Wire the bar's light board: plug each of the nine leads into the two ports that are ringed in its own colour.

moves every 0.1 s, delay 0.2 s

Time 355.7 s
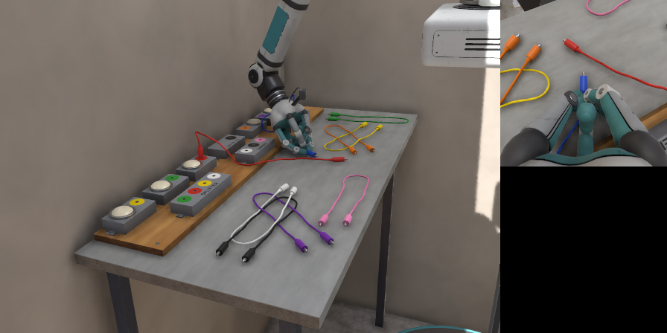C522 R533613553543572445418556509020t500522614i495505631m505508644r515483586l490498644e551484550

R498454527518494507500
R497457533524491510500
R497464536526490511500
R497470539526489513500
R497475541526488515500
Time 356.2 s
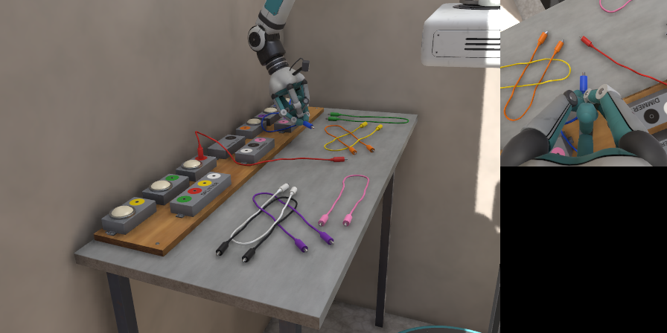C522 R532593565538587467411544515020t500522615i494505630m505508644r515483585l490498644e556458545

R497478544525488517500
R497480546523488519500
R497483550520488522500
R496487549517489523500
R498492535511493516500
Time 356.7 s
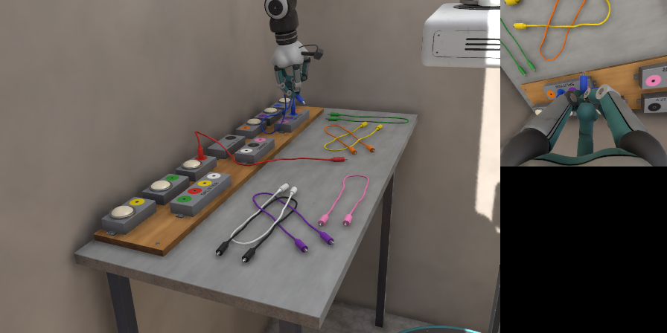C522 R529581589512598516401511508020t500522614i495505630m505508644r515483585l490498644e568438538

R499496519506496509500
R500498510503498505500
R500498509502498505500
R501498509502498505500
R501499509502499505500
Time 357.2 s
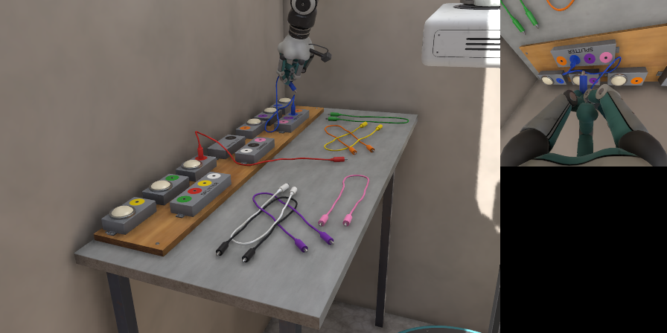C522 R527577605484593533401485496020t500521615i494505630m505508644r515483585l490498644e575434541

R500499509502499504500
R499499509502498504500
R499498508502498505500
R501498509502498504500
hold
